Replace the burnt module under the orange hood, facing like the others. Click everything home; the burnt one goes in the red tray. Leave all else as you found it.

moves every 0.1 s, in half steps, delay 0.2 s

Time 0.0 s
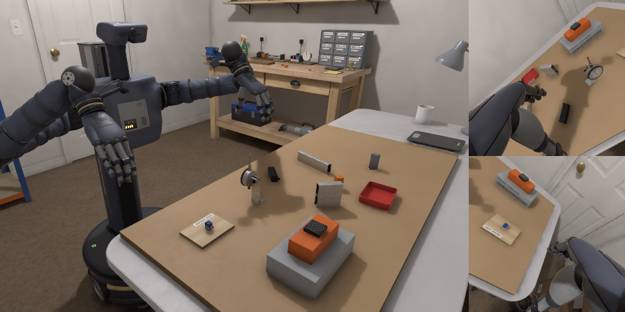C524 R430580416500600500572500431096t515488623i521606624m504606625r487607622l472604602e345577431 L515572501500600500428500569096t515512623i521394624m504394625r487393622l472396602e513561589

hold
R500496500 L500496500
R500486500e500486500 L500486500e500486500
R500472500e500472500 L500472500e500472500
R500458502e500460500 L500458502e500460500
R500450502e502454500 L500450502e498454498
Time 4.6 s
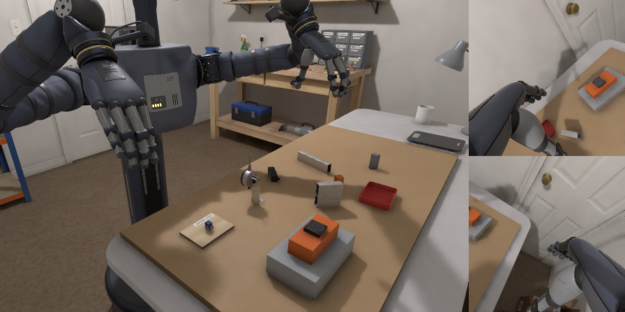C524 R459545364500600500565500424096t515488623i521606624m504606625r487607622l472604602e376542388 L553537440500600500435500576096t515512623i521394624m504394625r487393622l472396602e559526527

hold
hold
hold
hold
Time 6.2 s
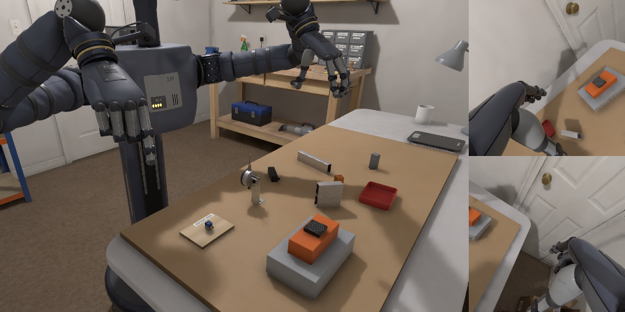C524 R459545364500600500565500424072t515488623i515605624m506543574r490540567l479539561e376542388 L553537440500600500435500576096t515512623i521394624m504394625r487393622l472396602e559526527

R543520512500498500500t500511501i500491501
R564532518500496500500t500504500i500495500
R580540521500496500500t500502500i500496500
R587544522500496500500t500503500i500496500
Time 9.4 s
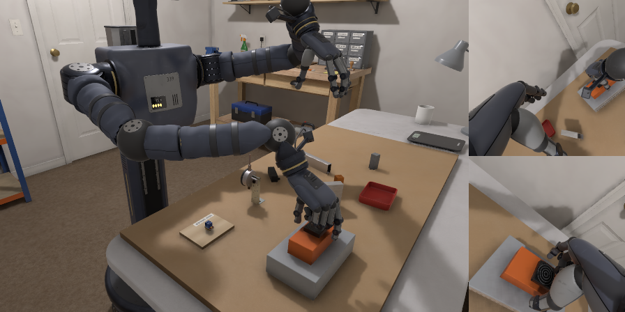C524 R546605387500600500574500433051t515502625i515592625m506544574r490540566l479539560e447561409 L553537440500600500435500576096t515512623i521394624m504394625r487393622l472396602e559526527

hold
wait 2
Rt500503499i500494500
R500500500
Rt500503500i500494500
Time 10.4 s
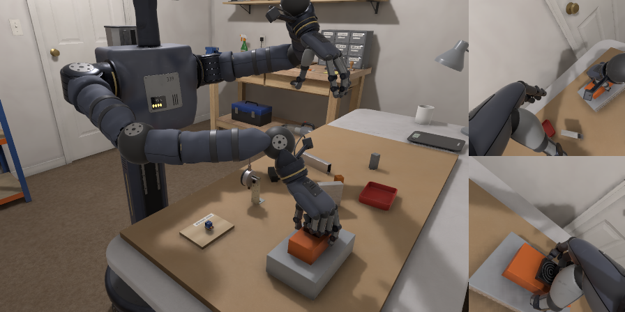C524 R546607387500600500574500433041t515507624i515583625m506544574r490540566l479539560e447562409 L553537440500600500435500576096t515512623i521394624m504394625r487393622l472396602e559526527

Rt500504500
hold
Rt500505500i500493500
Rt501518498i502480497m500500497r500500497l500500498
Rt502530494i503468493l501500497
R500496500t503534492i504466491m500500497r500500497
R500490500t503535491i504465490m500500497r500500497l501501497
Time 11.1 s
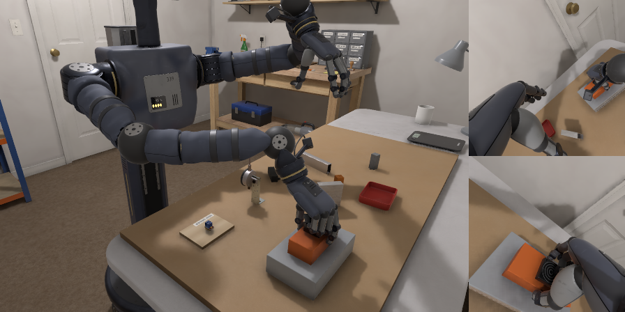C524 R546607387500600500574500433034t515513624i515580625m506544573r490540565l478539559e447562409 L553537440500600500435500576096t515512623i521394624m504394625r487393622l472396602e559526527

R500480500m500500497r500500497
R500470502t502535491m500500497l500500498
R498462502m500500497r500500497l500500498
R498456500
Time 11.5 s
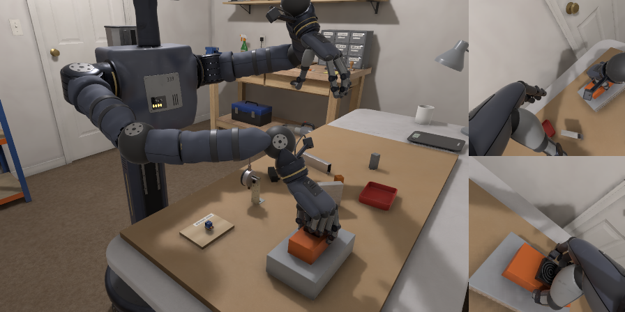C524 R546605387500600500574500433033t516514624i516580625m506544569r490540561l479540555e447561409 L553537440500600500435500576096t515512623i521394624m504394625r487393622l472396602e559526527

R500452498m500500497r500501497l500501498
R500460500
R500472502m500500497l500501498
Rm500501498r499501499
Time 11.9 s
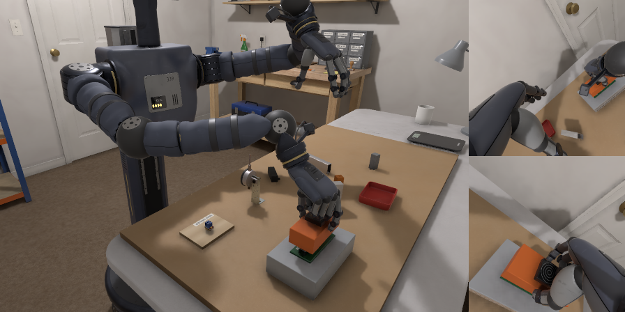C524 R546596387500600500574500433033t515514624i516580625m506544566r490540558l479541553e447557408 L553537440500600500435500576096t515512623i521394624m504394625r487393622l472396602e559526527

hold
hold
Rt503534491m500501499r500501499 Lm500501500
R500498500 Li498500500m500515500r500508501l500501501
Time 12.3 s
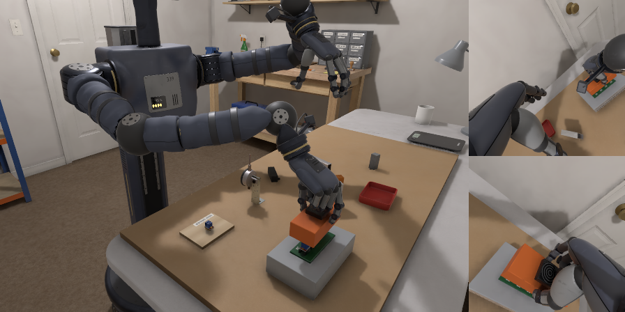C524 R546594387500600500574500433034t515514624i516580625m506545563r490541557l478541551e447556408 L553537440500600500435500576096t515512623i521394624m504394625r487393622l472396602e559526527

Li496500500m500547485r500538496l502520507
Li495500500m501556465r502563471l505552499
Lm502544453r502555450l507563472
Li498500500m502519463r502529451l505543453
Lr501506471l502516460
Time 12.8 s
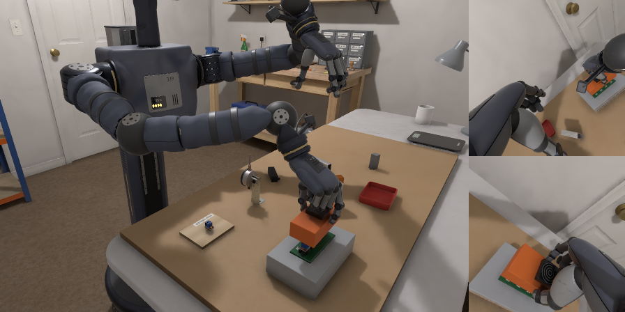C524 R546594387500600500574500433034t515514624i516580625m506545562r490542556l478541551e447556408 L553537440500600500435500576077t515512623i517395624m505446602r488445607l475432608e559526527

Ll500500483
Lm500500498r501499497l501500497
R491500494500496500500e488498490 L499506496t500492501i500508501l501499497
R475498483500488500500e470500474 L501520486500498500500t500488501i500511501r500500499
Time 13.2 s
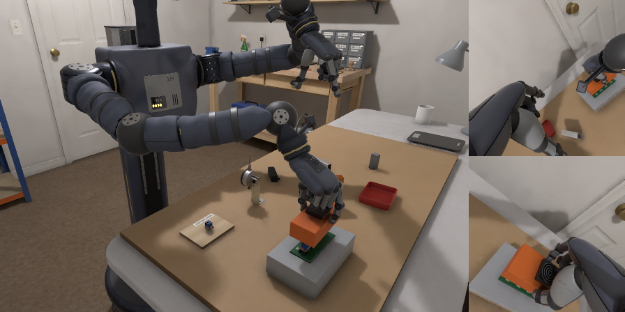C524 R546594387500600500574500433034t515514624i516580625m506545562r490542556l478541551e447556408 L553537440500600500435500576072t515512623i516395624m506456575r490460568l478462563e559526527

R453496465500480500500e446506460 L501538470t500487501i500512501
R432498449500470500500e426514450 L500556455500496500500t500487500i500513500
R416498438500464500500e412516447 L500570445500496500500t500487500i500514500
R408498435502460500500e405510452 L503578440500494500500t500487500i500513500
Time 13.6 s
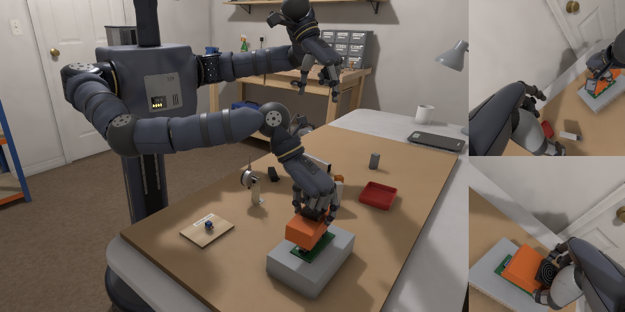C524 R539593383500600500581500441034t515514624i516580625m506545562r490542556l478541551e437557400 L553543436500600500434500575053t515500624i516407625m506456574r490460566l479461560e559529524

R406494434502458500500 L503582438500494500500t500487500i500513500
R406494434500458500500 L503582438498494500500t500489500i500512500
R406496434500458500500 L503582438498496498500t500491500i500510500
R407496432502458500500 L503582438500496498500t500492500i500504500
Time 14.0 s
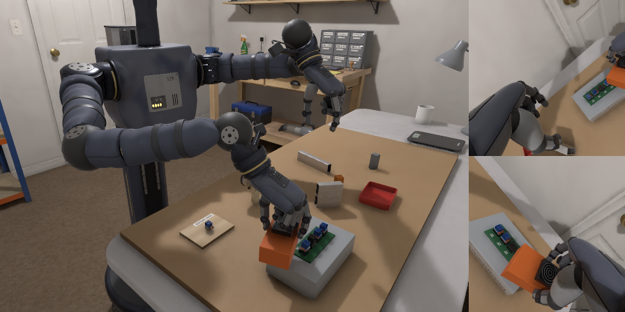C524 R520593369500600500595500468034t515514624i516580625m506545562r490542556l478541551e418559392 L553560423499600500431499573030t515484624i516424625m506456574r490460566l479461560e557536514

R408496435502458500500 L503582438500494500500t500498500i499503500
R412496437500460500500t504534491r500501499 L503582438498494500500t500497500
R424496446500466500500 L502578442498494500500t500497499i500505499l500500499e474528451
R444496459500474500500 L502574443498494500500t501486497i502515497m500500498r500499498l500500497
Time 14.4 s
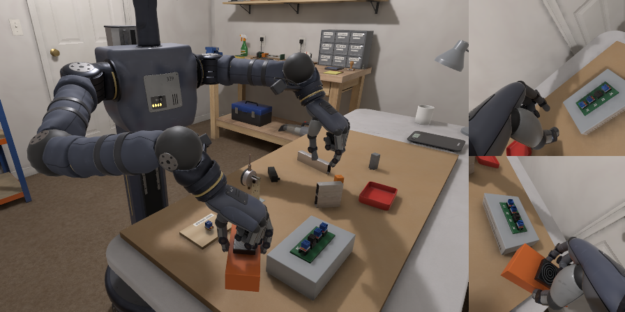C524 R500592355500600500600500498034t515514624i516580625m506545562r490542556l478541551e407559389 L554577410499600501429499570018t515477624i515430625m506456574r490460566l479461560e552544504

R468496476500484500500 L505562452t500496499i500504499m501500500r500499500l500500499
R487498492 L502546466498498500500t501490498i501509498m500500498r500499498l500500498
L502526480t499507502i498491502m500500501r500500501l500500501
R500498502 L501510492i499492502l500500501
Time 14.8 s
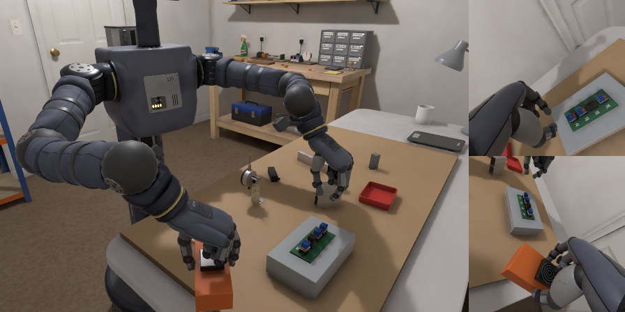C524 R490592348501600500599499514034t516514624i516580625m506545562r490543556l478541551e405558389 L554591399499600500427499568005t516468623i516441624m506456573r490459565l479461558e548548496

Lm500500502
L500500502500498500500i500497500
R500500500
L500498500
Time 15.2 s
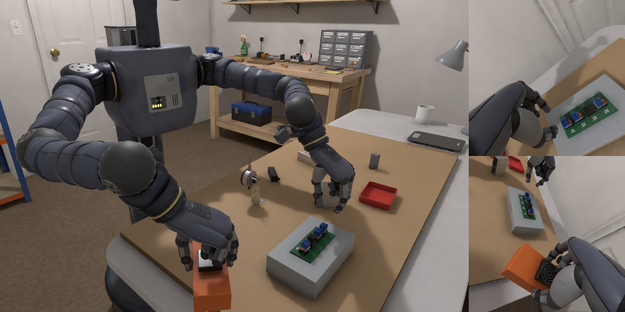C524 R490591348500600500599499514034t517514624i516580625m506545562r490543556l478541551e405558389 L555595396500600500426500567015t515474625i515432626m506456574r490460566l478461559e546550494

L495500495
L486502485
L474508473
L463512459
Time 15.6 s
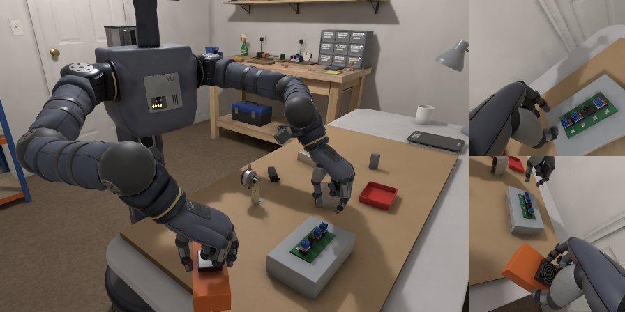C524 R490592347500600500599500514034t517514624i516580625m506545562r490543556l478541551e406558389 L554595396499600500426500567016t515475625i515432625m506456575r490459566l478461559e545550492

L458520454
L461528458
L474534473
L490538488e486510489
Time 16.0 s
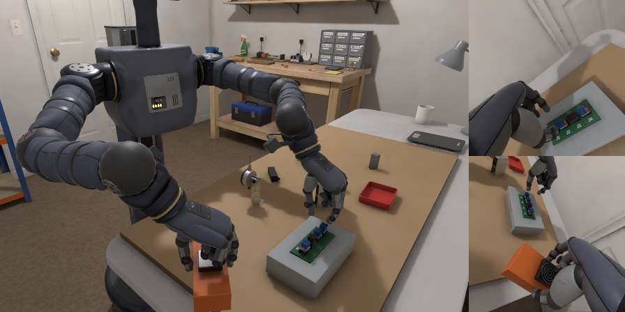C524 R490592347500600500599500514034t517514624i516580625m506545562r490543556l478541551e406558389 L546598387499600500426499567016t515475625i515432625m506456575r490459566l478461559e537552484

L498538500
L502532502
L500520500
L498508500
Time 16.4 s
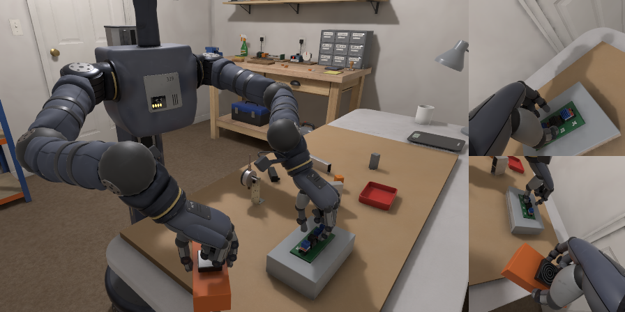C524 R490592347500600500599500514034t517514624i516580625m506545562r490543556l478541551e405558389 L544606385499600500426499567016t515475625i515432625m506456575r490459566l478461559e535555482

hold
hold
hold
Lt501493500i500504500
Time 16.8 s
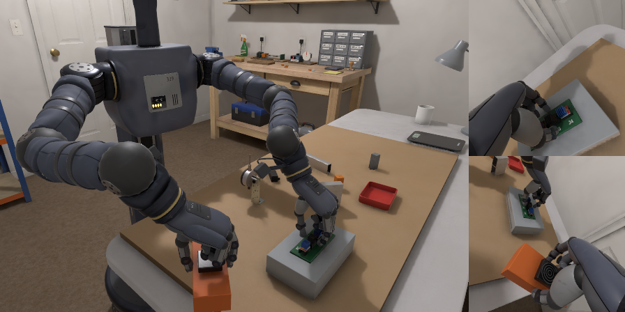C524 R490592347500600500599500514034t517514624i516580625m506545562r490543556l478541551e406558389 L544608385499600500426500567016t515475625i515432625m506456575r490459566l478461559e535555482

hold
Rt501534491 Lt500493500
Lt500495500i500504500
Lt499495500i500504500
Lt500495499i500504500
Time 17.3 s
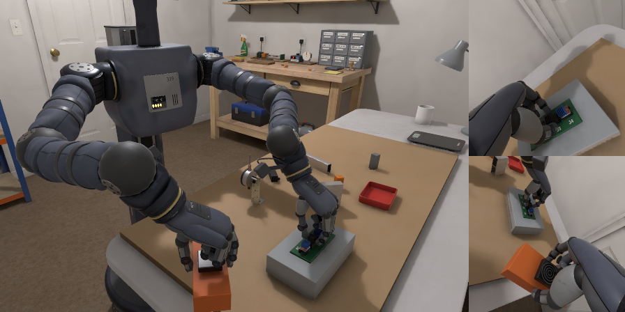C524 R490592347500600500599500514034t516514624i516580625m506545562r490543556l478541551e406558389 L544608385499600500426500567007t515468625i515436625m506456574r490459566l478461559e535555482

Lt500500499i500504500
L502500500i500504500
Lt500497500i500501500
Lt501488497i501507497m500500498r500500499l501500499
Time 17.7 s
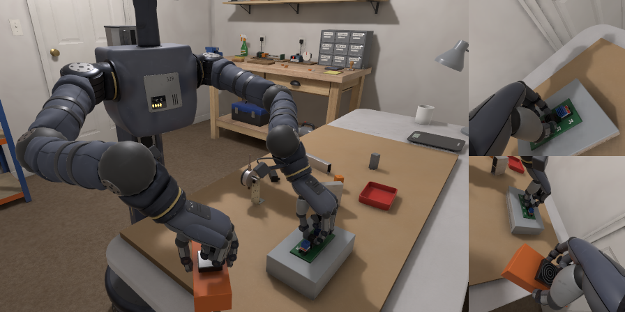C524 R490592347500600500599500514034t515514624i516580625m506545562r490543556l478541551e406558389 L544608385499600500426500567004t515467625i515440626m506456574r490459566l478461559e535555482

Lt502479493i503515494m500500497r500500497l501500497
Lt503475490i504520491
L500494500m500500497r500500497
L500488500t502477491m500500497r500500497l501500498
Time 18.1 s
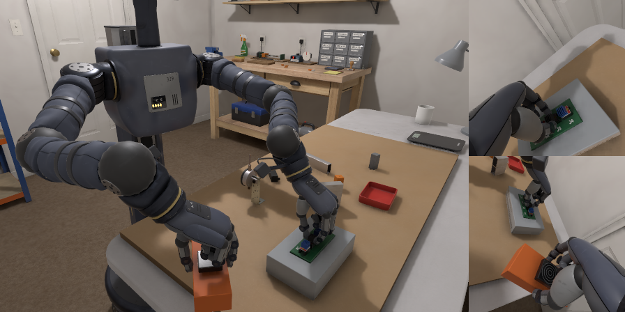C524 R490592348500600500599500514034t515514624i516580625m506545562r490543556l478541551e406558389 L544608385499600500426499567001t515465624i516441625m506456572r490460564l479461557e535555482

L500474498m500500497l501499498
L500456498m500500497r500500497l500500498
L498442500m500500497r500500497l500500498
L497454504
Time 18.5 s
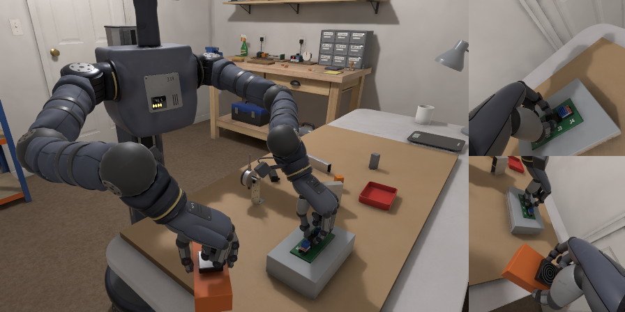C524 R490592347500600501599500514034t515514624i516580625m506545562r490543556l478541551e406558389 L544606385499600500426499567000t515464624i519441625m506456569r490460561l479460555e535553482

L500472500t506478491i501520491m500500497r500499497l500499498
L502486498
Rt504534491 Lm500500497
hold
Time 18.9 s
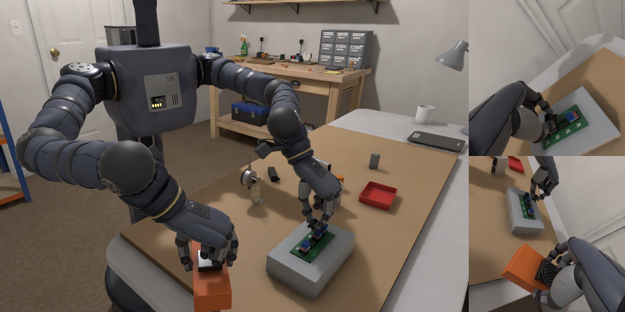C524 R490592347500600500599500514034t515514624i516580625m506545562r490543556l478541551e406558389 L544597385500600500426500567000t513463624i520441625m507456566r490459558l479460552e536550482

Lt507479492i498521491m500499498r499499499l500499499
L507502507t508482493i498518492
L519502520t508484494i499515494
L538500539t505485495i502513496r500498499
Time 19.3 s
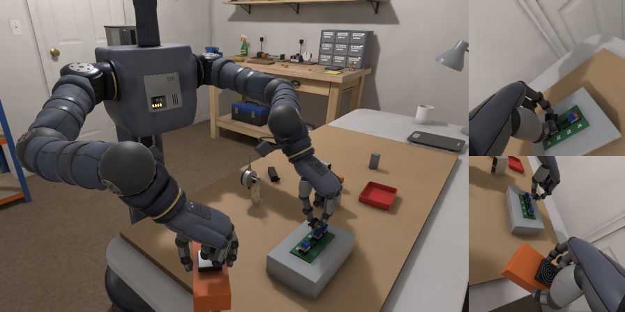C524 R490592347500600500599500514034t516514624i516580625m506545562r490543556l478541551e406558389 L544596385499600500426500567000t514464624i516441625m507456563r490458557l478459551e536550483

L555498557t501486495i502512496e549498556
L569498569t499487496i502511496e555498569
L576498577t498488496e554498575
L577500579t498489496
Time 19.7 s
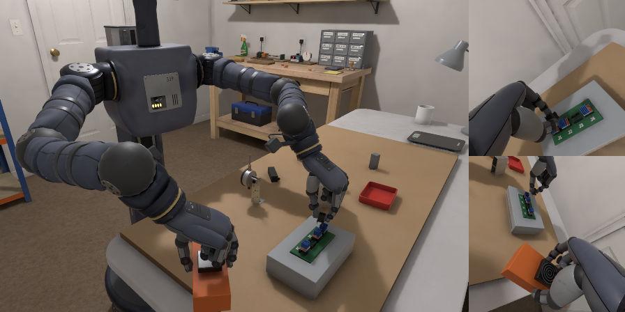C524 R490592347500600501599500514034t517514624i516580625m506545562r490543556l478541551e406558389 L553597394500600500426500567001t520464624i516440625m507455562r490457556l478458551e546551493

L577500579
L576500577i502511496
L577500579t499489497
L577500579e526496572
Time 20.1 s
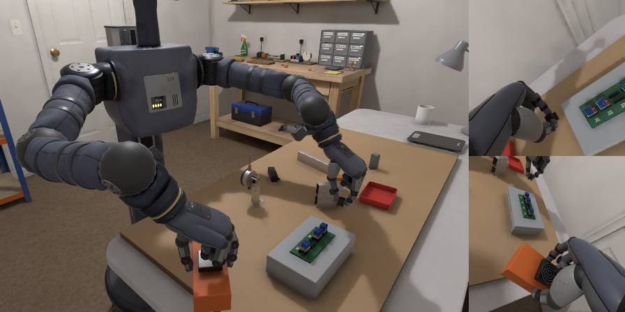C524 R490592347500600501599500514034t517514624i516580625m506545562r490543556l478541551e406558389 L570597410500600500426500567001t518464624i516440625m507455562r490457556l478458551e555551510

L577500579e522492571
L577500577e516496568
Rt501534491 L576500577e513496565
L575500579
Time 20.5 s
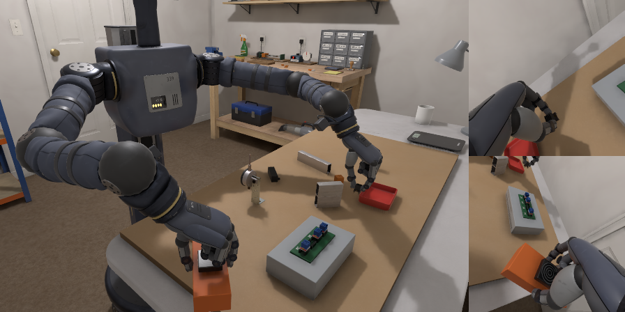C524 R490592347500600500599500514034t517514624i516580625m506545562r490543556l478541551e406558389 L586597427500600500426500567002t516464625i516440625m507455562r490457556l478458551e560551526

L577498579
L577504577
L574512574
L564532564
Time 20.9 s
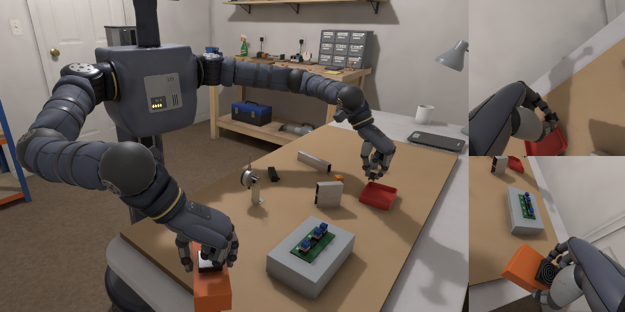C524 R490592347500600500599500514034t515514624i516580625m506545562r490543556l478541551e406558389 L601597441500600500426500567002t516464625i516440625m507455562r490457556l478458551e561550536

L544556547
L526566527e496520511
L510558512e498514502
L502536502
